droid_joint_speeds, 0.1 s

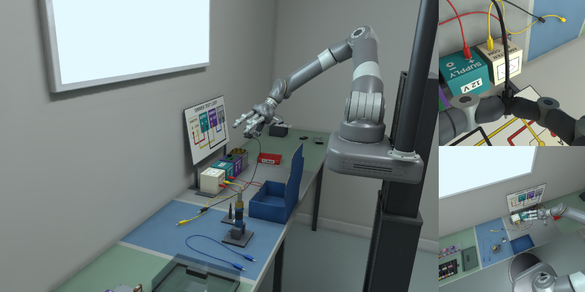R joints 92 52 60 113 -13 44 -130, 528 -212 1051, 43 52 -73, 10 78 62, 5, tips 0 -20 157, 30 94 177, 0 8 160, -30 94 177. Torso joints 870. Base. Camera 135 1336 1506, 31 -90 -30, -94 -33 2

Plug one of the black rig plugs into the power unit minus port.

[-0.09, 0.57, -0.28, -0.18, -0.17, -0.16, -0.25, 1.00, 0.000, 0.000, 0.000, 0.000, 0.000, 0.000, 0.000, 0.000, 0.000, 0.000, 0.000, 0.000, 0.001, 0.000, 0.000, 0.00]
